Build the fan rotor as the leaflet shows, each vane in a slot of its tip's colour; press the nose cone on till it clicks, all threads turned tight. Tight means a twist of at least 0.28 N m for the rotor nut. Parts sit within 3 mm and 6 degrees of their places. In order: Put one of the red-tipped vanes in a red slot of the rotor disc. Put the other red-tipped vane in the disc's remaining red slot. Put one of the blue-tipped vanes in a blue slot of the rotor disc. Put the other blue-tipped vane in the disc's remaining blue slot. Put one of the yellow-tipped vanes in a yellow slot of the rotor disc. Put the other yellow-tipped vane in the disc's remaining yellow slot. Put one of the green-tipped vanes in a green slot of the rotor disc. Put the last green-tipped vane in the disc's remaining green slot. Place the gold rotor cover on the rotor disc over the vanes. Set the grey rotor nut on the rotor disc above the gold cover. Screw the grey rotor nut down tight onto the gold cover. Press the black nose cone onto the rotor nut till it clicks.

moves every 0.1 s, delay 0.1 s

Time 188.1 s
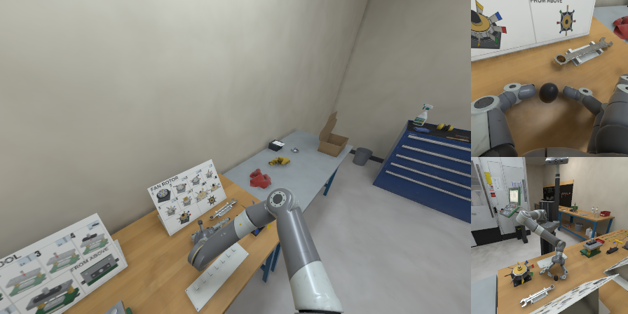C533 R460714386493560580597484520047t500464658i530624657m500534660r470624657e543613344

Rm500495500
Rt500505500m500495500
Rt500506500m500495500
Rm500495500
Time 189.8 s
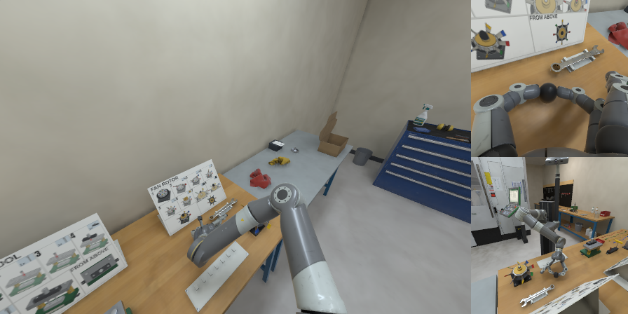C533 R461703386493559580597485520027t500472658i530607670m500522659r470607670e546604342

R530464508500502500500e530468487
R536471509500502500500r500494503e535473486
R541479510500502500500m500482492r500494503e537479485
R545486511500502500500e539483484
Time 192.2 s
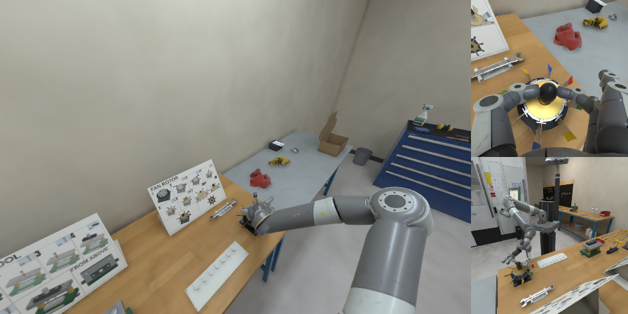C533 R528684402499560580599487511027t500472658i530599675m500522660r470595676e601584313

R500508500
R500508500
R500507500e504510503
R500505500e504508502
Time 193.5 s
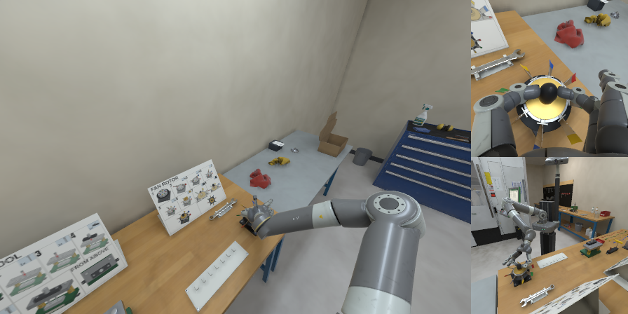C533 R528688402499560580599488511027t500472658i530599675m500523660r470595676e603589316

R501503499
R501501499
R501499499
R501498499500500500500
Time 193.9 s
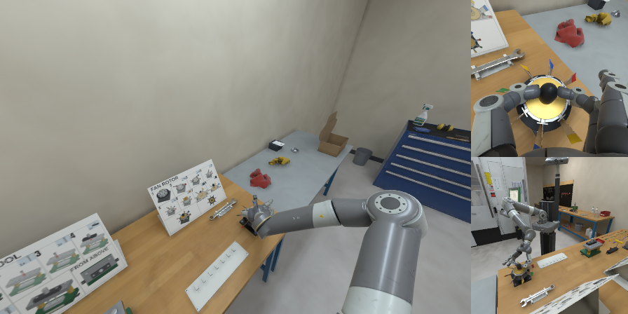C533 R528688402499561579599488511027t500472658i530599675m500523660r470595676e603588315

hold
R500498499
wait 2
Rt500506497m500490496
R500499500t500500499m500499500
Rt500498500m500501500
Rt500497500m500503500
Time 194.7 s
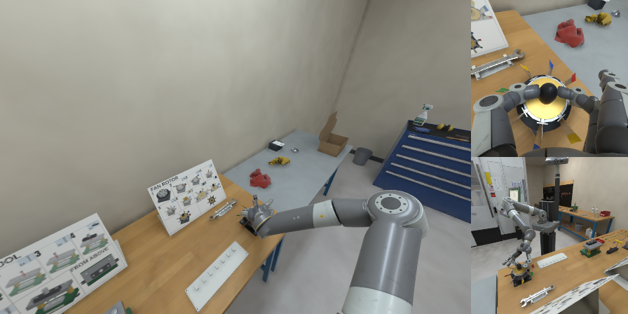C533 R528688402498561579599488511028t500471658i530599675m500523660r470595676e603588315

R500495499t500496500m500504500
R500487499t500493500i500507496m500509500r500508496
R500476500i500514491m500509500r500517491
R500468500i500519487r500520488e496473485
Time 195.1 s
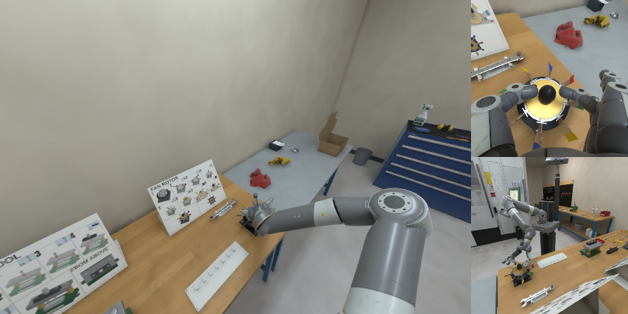C533 R528684402499561579599488511039t500467658i530602673m500529660r470599675e602585314

R499463500i500517488r500519487e495471482
R498463499i500512491r500513490e492470481
R498469499i500507494r500509492e492474483
R498477500r500505495e494481487
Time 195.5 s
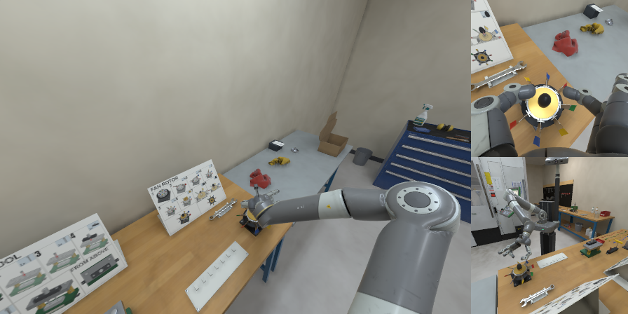C533 R528668402499561579599488511047t500463658i530622659m500534660r470620661e600572306

R499486501r500503497
R500494501i500503497
R500497500i500504496
Rr500501500
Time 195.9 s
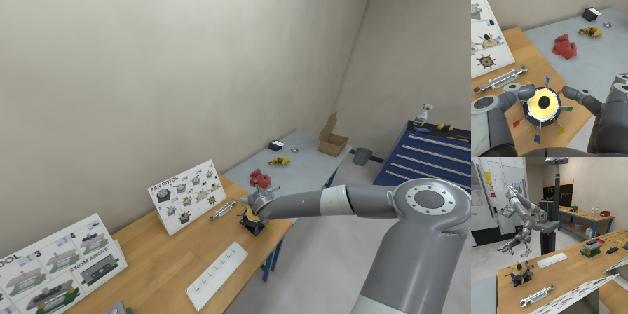C533 R527663402499561579599488511047t500463658i530621660m500534660r470624657e598566302

Ri500505496
hold
Ri500503497
hold
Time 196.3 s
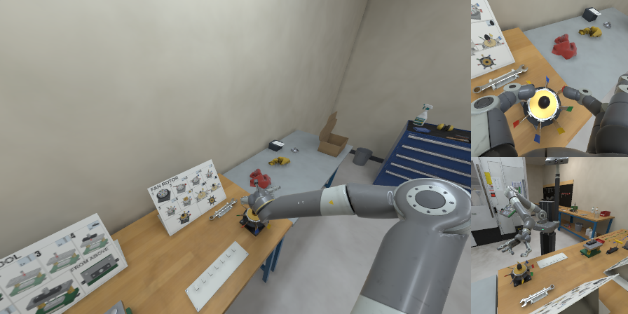C533 R527663402499561579599488511047t500463658i530625657m500534660r470625657e598566302

hold
hold
hold
hold
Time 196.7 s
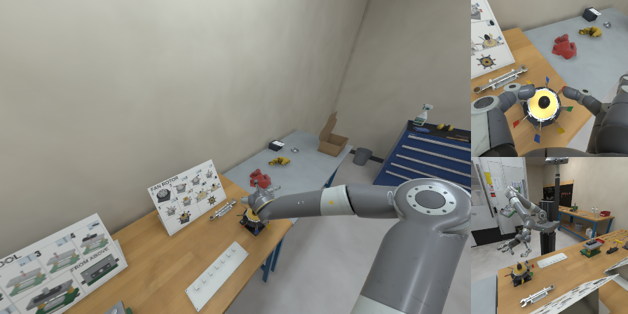C533 R527663402499561579599488511047t500463658i530625657m500534660r470625657e598566302

hold
hold
hold
hold
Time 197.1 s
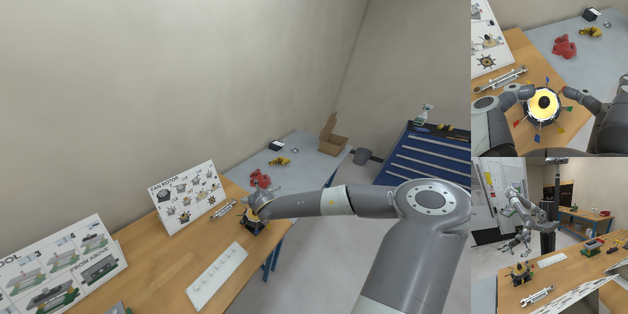C533 R527663402499561579599488511047t500463658i530625656m500534660r470625657e598566302

done
